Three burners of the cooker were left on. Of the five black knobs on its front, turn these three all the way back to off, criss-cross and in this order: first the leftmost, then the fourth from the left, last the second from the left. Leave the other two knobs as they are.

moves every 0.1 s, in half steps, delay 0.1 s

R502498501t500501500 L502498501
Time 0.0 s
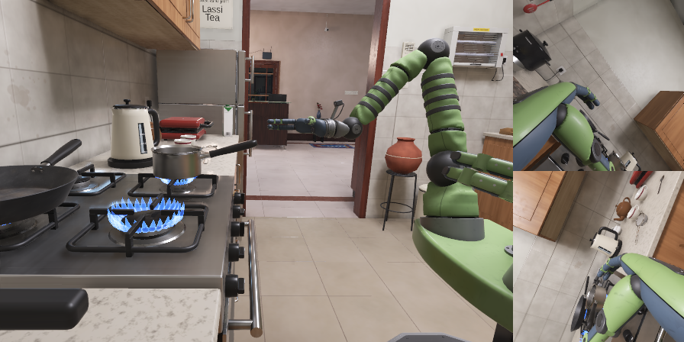C514 R526522493436491424424514563118t515472641i523610644m506610644e651464530 L567525331446487583576534555118t515527641i523390644m506390644e656466331

R503504490497500496500t500506502i500494500m500494500
R507510474495500493500t500511502i500488500m500488500
R511522449489500486500t500511504i500488500m500488500
R515530429487500482500t500512501i500488500m500488500
R516542409485500477500t500510500i500488500m500488500
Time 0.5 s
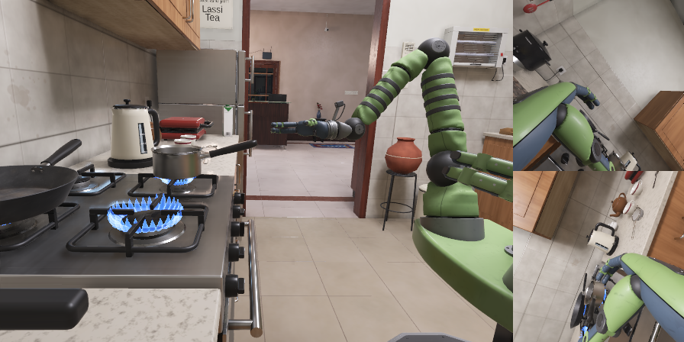C514 R527525487435491425425521563100t515483644i523598644m506599644e650463529 L567525331446487583576534555118t515527641i523390644m506390644e656466331

R517546394483500476500t500506498i500488500m500488500
R514550386484500474500t500505499i500488500m500488500
R509550383483502476500t500506501i500488500m500488500
R507552382483504476500i500490500m500489500
R510554381484508478500t500508499i500495500m500495500
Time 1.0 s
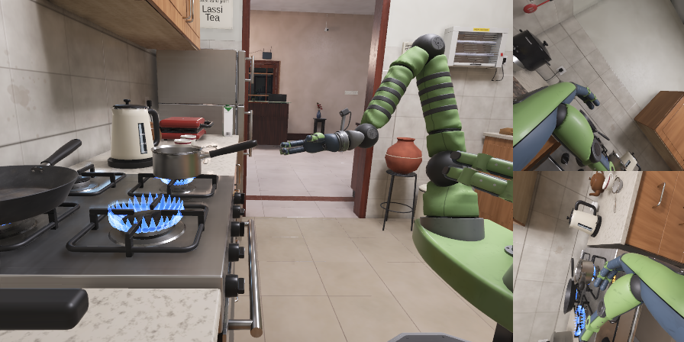C514 R530537460433494426432544559068t515495645i523577644m506578644e639462519 L567525331446487583576534555118t515527641i523390644m506390644e656466331

R508554380484510478500t500506500i500497500m500497500
R505552381485512481500t500509501
R500552383485514481500t500503501i500496500m500497500e435506383
R498552382486514484500t500511502i499491498m500495499e441512375
R496552383485516485500t500503500i500501500m501500500
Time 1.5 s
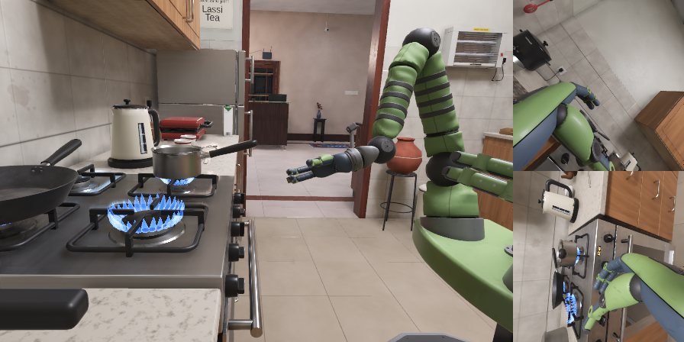C514 R530549434425497434445560558053t515504646i523571644m506573644e623462495 L566525331446487583576534555118t515527641i523390644m506390644e656466331

R494552382485518485500t500507501i500498499m500499499
R489552382485520485500t500499499i501505501m500503500
R488552381485522485500
R485552382485522485500
R485550382485524485500
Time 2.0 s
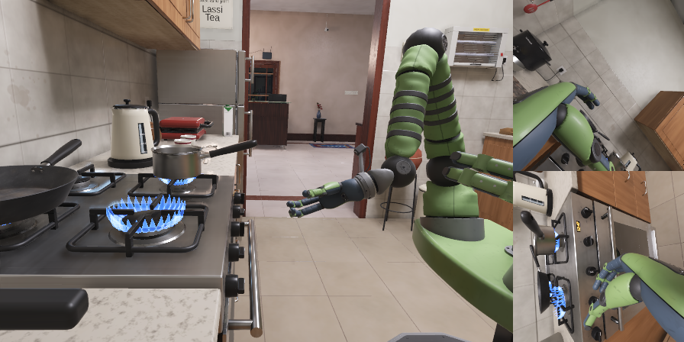C514 R527560410417498445460571558051t515508646i523574644m506574643e615468473 L566525331446487583576534555118t515527641i523390644m506390644e656466331

R480550382484524487500
R479550381482526486500
R475550383482526486500e475572397
R473548382482524486500e476576404
R471544390482526486500
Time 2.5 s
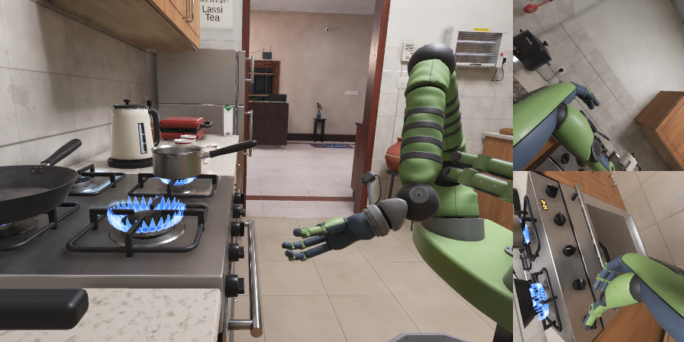C514 R521573381407502464481582553051t515508646i523574644m506575643e607485443 L567525331446487583576534555118t515527641i523390644m506390644e657466331

R473540400482526486500
R477532418482524486500
R482524439486522488500
R490514463490516493500
R496506482496508495500
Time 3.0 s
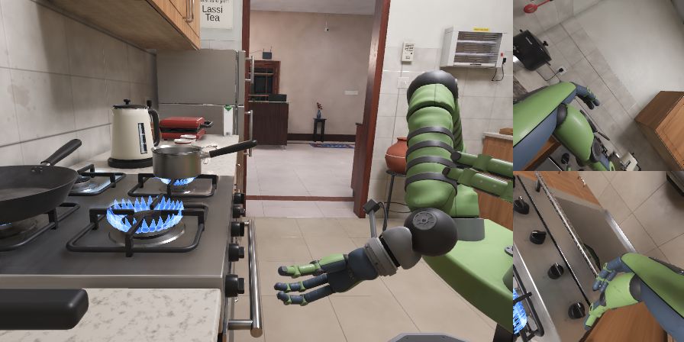C514 R515581365402508480498589546051t515508646i523574644m506575643e602498432 L567525331446487583576534555118t515527641i523390644m506390644e657466331

hold
hold
hold
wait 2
R503494504
hold
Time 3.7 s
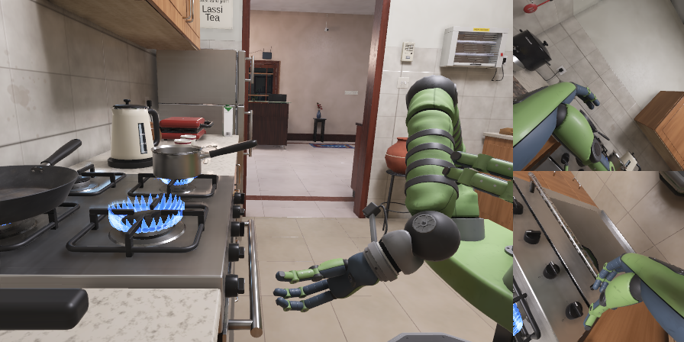C514 R515581364402509482500589545051t515508646i523574644m506575643e601501430 L567525331446487583576534555118t515527641i523390644m506390644e657466331

hold
hold
R499496502497500501500t499500500i500499500
R479498501489500499500m500499501
R454498501479502496500
R432498501471502494500
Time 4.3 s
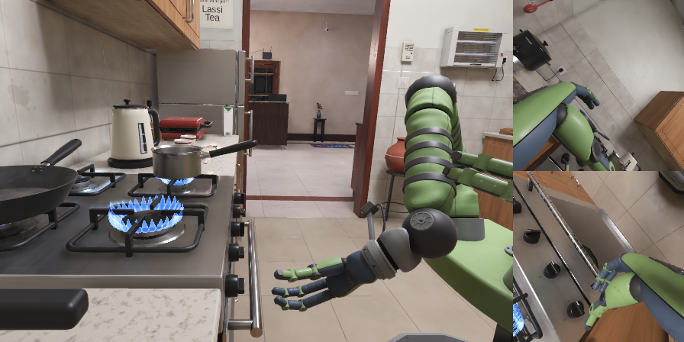C514 R512581364402509482501592540050t515509646i523573644m506574644e600501431 L567525331446487583576534555118t515527641i523390644m506390644e657466331

R423498501467502494500m500499500
R430498500469502495500
R441498501472502497500t500503500i500497500m500497499
R460496499479502496500t500505500i500495500m500494499
R475496500486500497500t500505500i500495500m500495500
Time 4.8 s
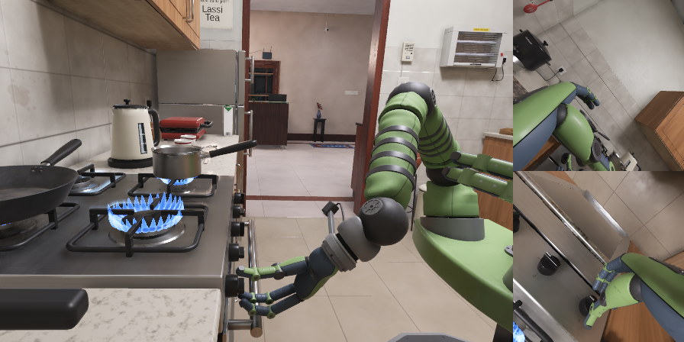C514 R497581363402509482505598519044t515511646i523571644m506571643e592505436 L567525331446487583576534555118t515527641i523390644m506390644e657466331

R488498501t500505500i500495500m500495500
Rt501500500i500495500m500496500
R498500504t500499500i500495500m500495500
R498500504i500495500m500495500
Ri499500500m500495500
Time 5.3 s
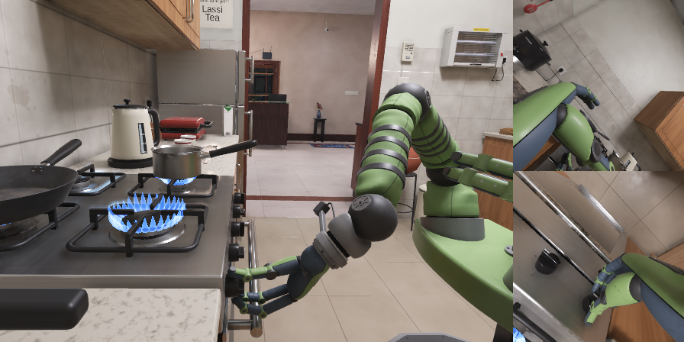C514 R495581363402509482506599516037t515512646i524564644m506564644e591505437 L567525331446487583576534555118t515527641i523390644m506390644e657466331

Rt500507501i499497499m500500499
R498496504510500503500t501520501i498490496m500497498
R499496502522498505500t502532500i498483493m500493496
R499498502545496508500t502533499i498481493m500491496
R498500504568494513500i498480493m500489496
R498500504592492518500
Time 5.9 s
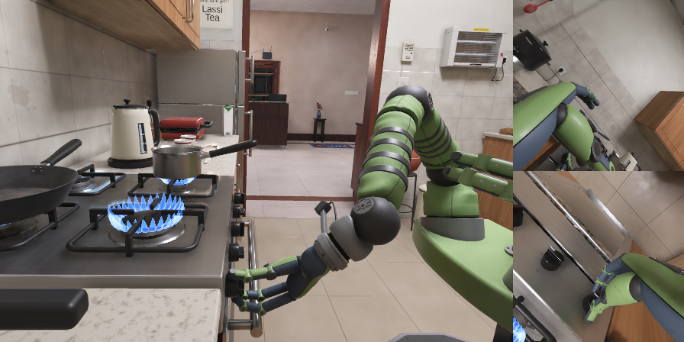C514 R495581363402509481504596527032t515516647i523563643m506564643e591507435 L567525331446487583576534555118t515527641i523390644m506390644e657466331

R498500504606492521500
R498500504617492522500
R498498504619490523500e538588423
R495498504620490524500
R495496504618488525500
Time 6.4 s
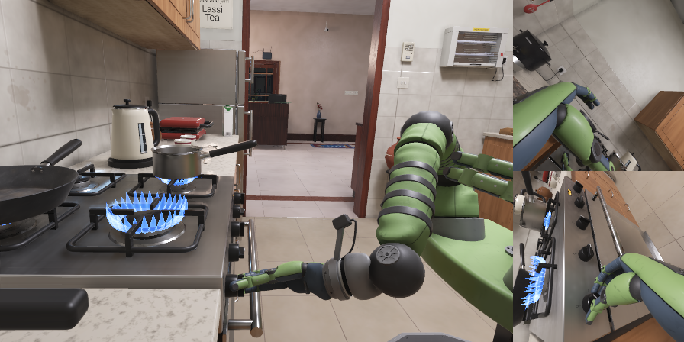C514 R496581363402510482489548587032t515516647i524562643m506563643e598522419 L567525331446487583576534555118t515527641i523390644m506390644e657466331

R496496503603490522500
R495496502586492517500i497483494m500491498
R495496502561494513500
R495496502542496511500t503524501i498487496m500493498
R495496502t499508501i500495499m500498499
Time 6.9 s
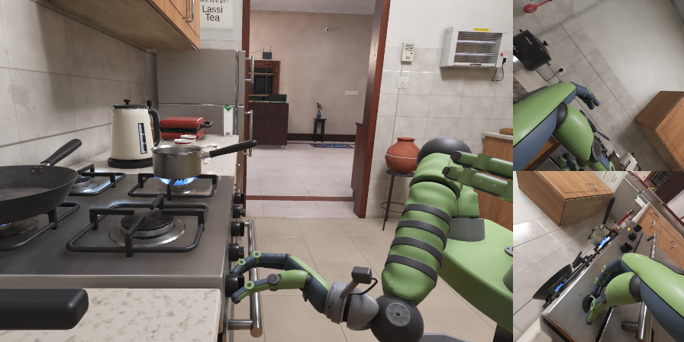C514 R496581363402509483481473594031t516516647i523562643m506562643e604534411 L567525331446487583576534555118t515527641i523390644m506390644e657466332

R496496500512498504500t496500500i501500500m500501500
Rt496499500i500501500m500502500
Rt497499500i500502500m500502500
Rt498499500i500502500m500503500
Rt499496500i500507500m501506500
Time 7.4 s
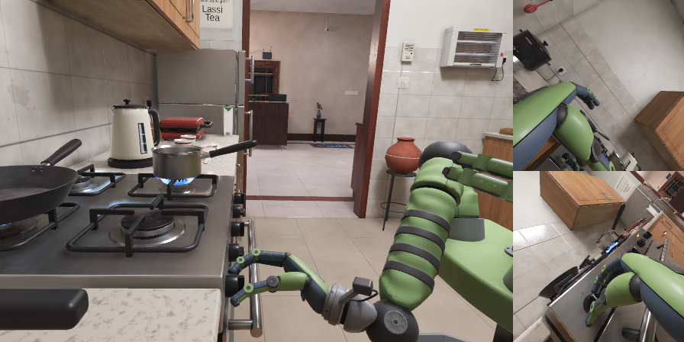C514 R495581363402509482480466592037t514513647i524564644m506564643e604535410 L566525331446487583576534555118t515527641i523390644m506390644e657466331

R501496503t500495499i500509500m500507500
Rt501495499
Rt501498499i499503500
Rt501501500
hold
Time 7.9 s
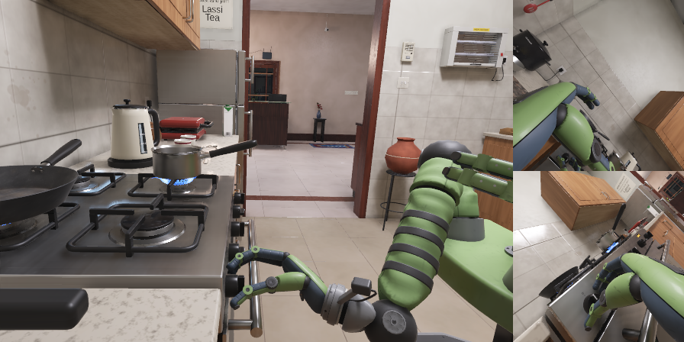C514 R495581363402509482480466592049t514509646i523573644m506572643e604535410 L567525331446487583576534555118t515527641i523390644m506390644e657466332

hold
Rm500501501
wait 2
R517498502490500497500t500498500i500501500m500502500
R533498506479502496500
R553498516468504497500
R559498533460506495500e520440506
R558498557455508495500
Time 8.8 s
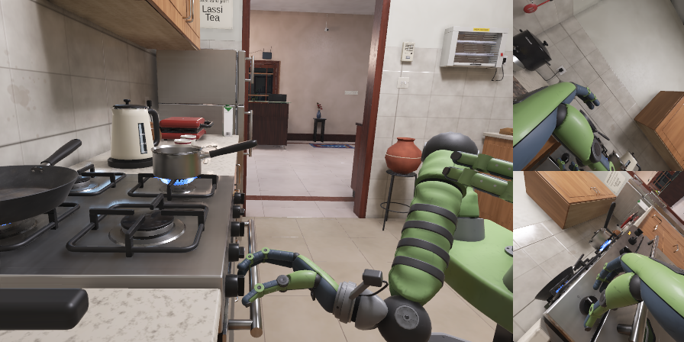C514 R501581365402508482481478596052t514507646i523574644m506575644e605531411 L567525331446487583576534555118t515527641i523390644m506390644e657466332

R551496583455508495500
R543498604455510495500
R536498613455510495500
R525498617454508494500
R520498618454508494500
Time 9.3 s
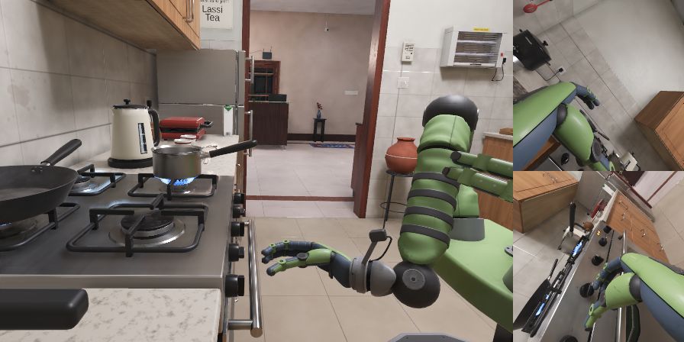C514 R511581385401506486486513598052t514507646i523574644m506575644e607511418 L567525331446487583576534555118t515527641i523390644m506390644e657466331

R514498620454508494500
R512498619455510495500
R510498620456510493500
R508498619456510493500
R505498620455508495500e492438588
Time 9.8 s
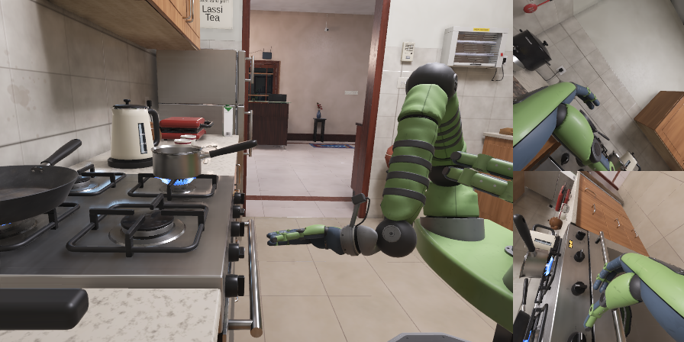C514 R514581414401506490494550586052t514507646i523574644m506575644e602491440 L567525331446487583576534555118t515527641i523390644m506390644e657466331

R503500619455508495500
R499500619455508495500
R497498618454508494500
R495498610454508494500
R493498596455508495500
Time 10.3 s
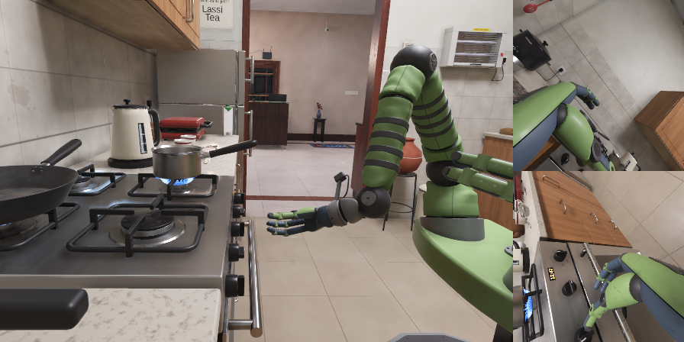C514 R514581440400507493501577563052t514507646i523574644m506575644e601479462 L567525331446487583576534555118t515527641i523390644m506390644e656466331

R491498574460508495500
R488498553466506496500
R491498529479504496500
hold
hold
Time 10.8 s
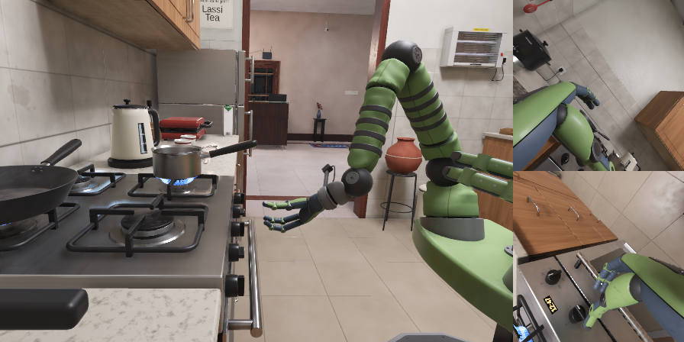C514 R511581451400509496506589545052t515507646i523574644m506575644e601475475 L567525331446487583576534555118t515527641i523390644m506390644e656466331

hold
R479496501488500501500
R455496499479502501500t501504501i500498500m500498500
R432496501469504499500t500501500i500499500
R424498499467502499500t500503501i500498500
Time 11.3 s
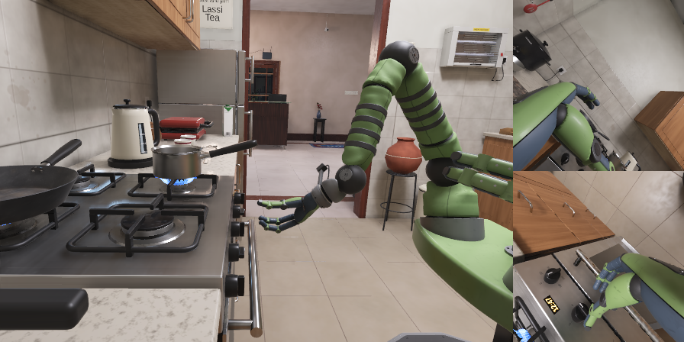C514 R506581451400509496506593537050t515509646i523573644m506574644e600476477 L567525331446487583576534555118t515527641i523390644m506390644e656466331

R430498500467502499500t500499499i500501500
R444498500471502499500t500501500i500498500m500497500
R462498499480502499500t500503500i500495500m500495500
R478498500487500500500t500505500i500495500m500495500
R488498501i500495500m500495500
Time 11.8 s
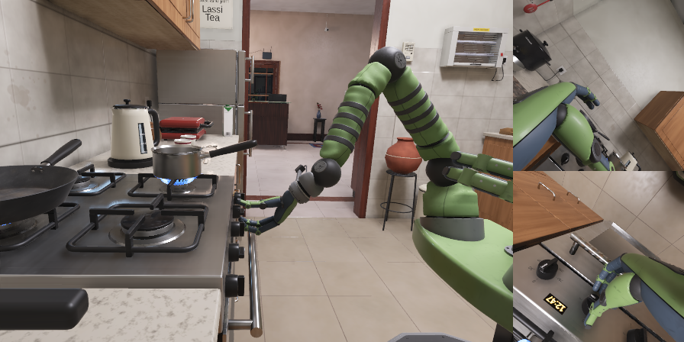C514 R493581450400509496508598516042t515512646i523568644m506568644e594479483 L567525331446487583576534555118t515527641i523390644m506390644e657466331

Rt500504500i500495500m500495500
Rt500499500m500495500
Ri500499500m500495500
R499498502t500507501i500497499m500498499
Rt501520501i499491497m500496498
R499498502509500500500t502532500i498484494m500493496
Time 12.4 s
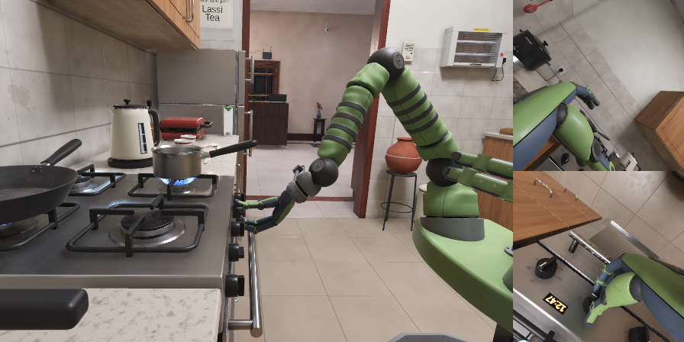C514 R492581450400509496508599515034t515515647i523564643m506564644e594479484 L567525331446487583576534555118t515527641i523390644m506390644e656466331

R499498502522498500500t502533499i498482494m500490496
R499500502546496502500t502532499i498481494m500489496
R499500502569494502500
R498502504592492505500i497481493e498530391
R498500504608492504500i497481493
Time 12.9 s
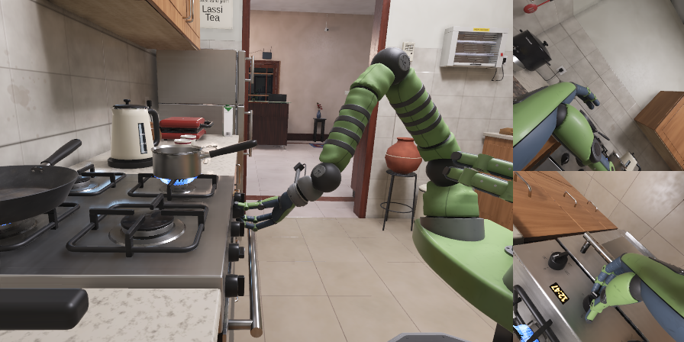C514 R492581450401509495506590544031t515517647i524564644m506564644e594480476 L567525331446487583576534555118t515527641i523390644m506390644e656466331

R498500504619490505500
R498500504621490506500
R499500506622490507500
R499498506620490508500
R498498504607492506500
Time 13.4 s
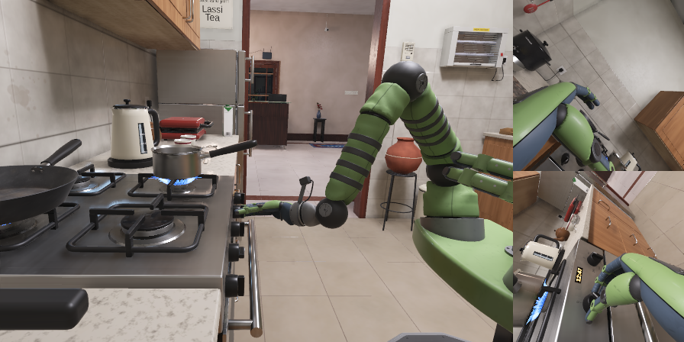C514 R492581450401510496497513599032t515517647i523563643m506563644e593495445 L566525331446487583576534555118t515527641i523390644m506390644e657466331

R498496504588492505500
R497496505563494504500
R497496505541494503500t502524500i498487496m500493497
R497496505523496503500t499508500i500496499m500498499
R498494504t498500500i501500500m500501500
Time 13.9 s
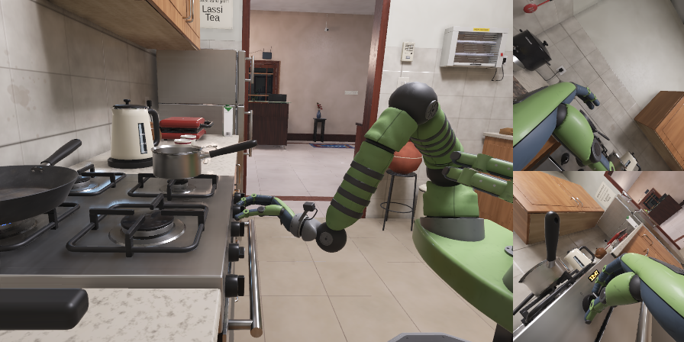C514 R492581450401509496493469595032t517516647i522563643m505563643e593505435 L567525331446487583576534555118t515527641i523390644m506390644e657466331

Rt498499500i501501500m500502500
Rt498499500i500502500m500503500
Rt499499500i500503500m500503500
Rt499496500i500506500m500507500
Rt499495499i500506500m501507500
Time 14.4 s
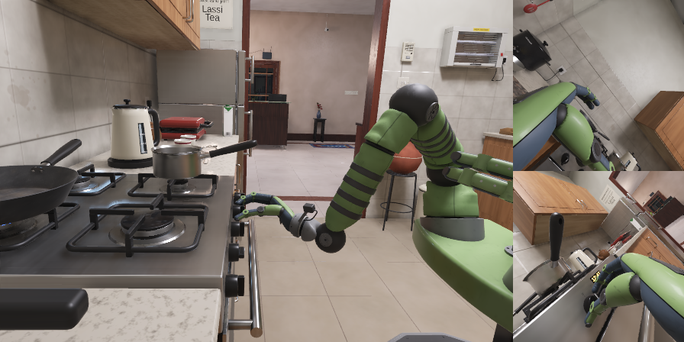C514 R492581450400509496493466594040t515512647i523566643m505567644e593506434 L567525331446487583576534555118t515527641i523390644m506390644e657466331

Rt500495499i500505500
Rt500498499
Rt500501500i500501501
Rt500501500
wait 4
R503500504
hold
hold
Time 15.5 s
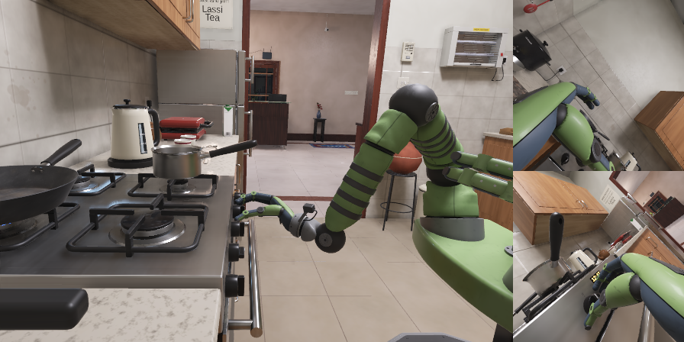C514 R492581450400509496493466594049t515509646i523572644m506573644e593506434 L567525331446487583576534555118t515527641i523390644m506390644e657466331

hold
R517498502489502499500t500498500i500502500m500502500e510490498
R533498501480502499500
R547498497467504499500m500501500
R552498491460504499500
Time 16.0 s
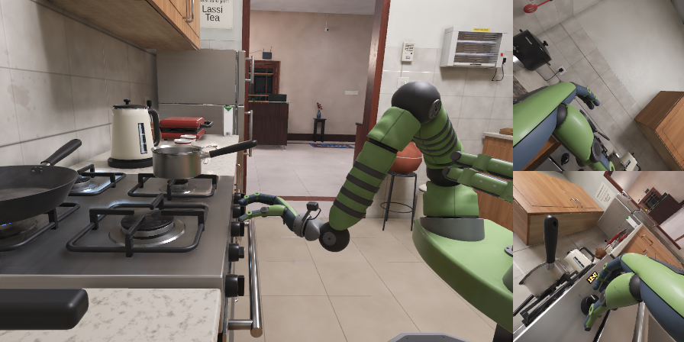C514 R496581450400509496494475597052t515507646i523574644m506575644e596502434 L567525331446487583576534555118t515527641i523390644m506390644e657466331

R554498474455504499500
R555498459454504498500
R552498444454504497500
R546498434454504497500
R536498426456504498500
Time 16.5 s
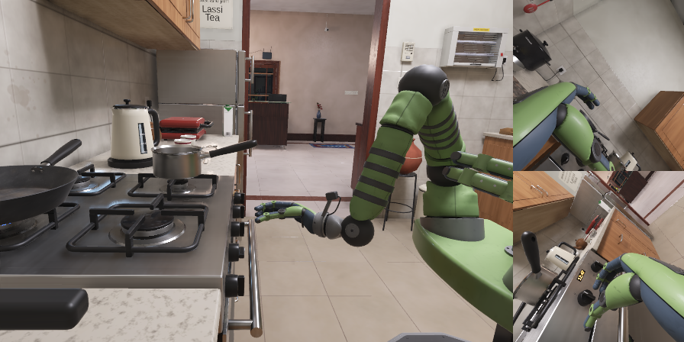C514 R508581440400509496497510599052t515507646i523574644m506575644e601493438 L567525331446487583576534555118t515527641i523390644m506390644e657466331

R531498424455504499500
R525500423455504499500
R523498422454504498500
R519498420454504497500
R517498419454502497500
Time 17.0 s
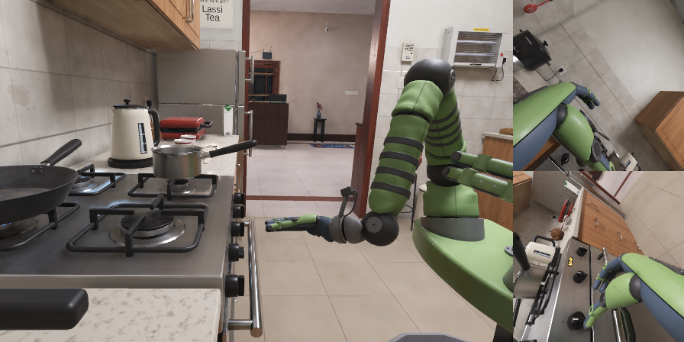C514 R513581424400508496500541591052t515507646i523574644m506575644e603491439 L567525331446487583576534555118t515527641i523390644m506390644e657466331

R513498419455502499500
R510498420455504499500
R508498419455504499500
R506498420454502497500
R502498427454502498500
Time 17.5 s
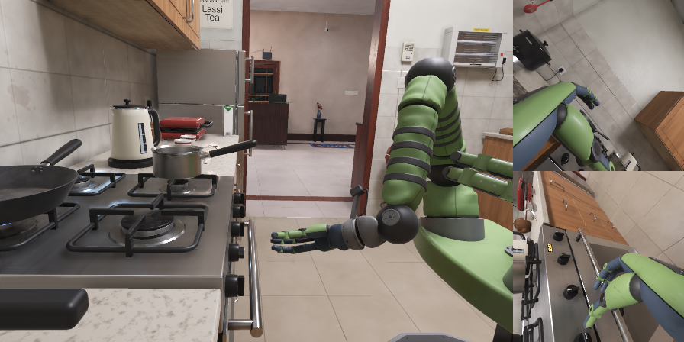C514 R516581404400509496504572569052t515507646i523574644m506575644e604490439 L567525331446487583576534555118t515527641i523390644m506390644e657466331

R497498436454504498500
R495498450460504499500
R493498465467502499500
R496498482479500498500
hold
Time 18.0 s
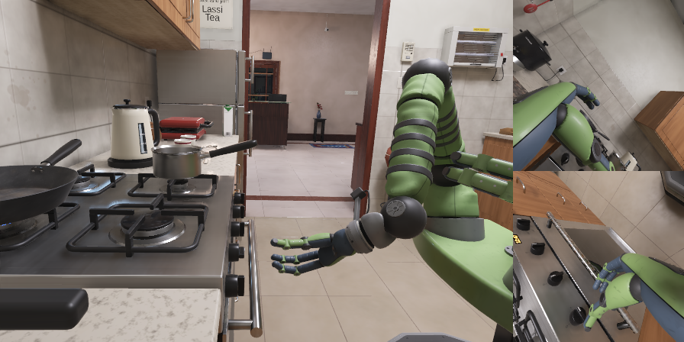C514 R514581393400509497506588547052t515507646i523574644m506575644e602491440 L567525331446487583576534555118t515527641i523390644m506390644e657466331

hold
hold
R478498502490500502500i500499500
R454496501479502501500t500504501i500497499m500499500e483506511
R429496502470502500500t500501500i500499500e469510520
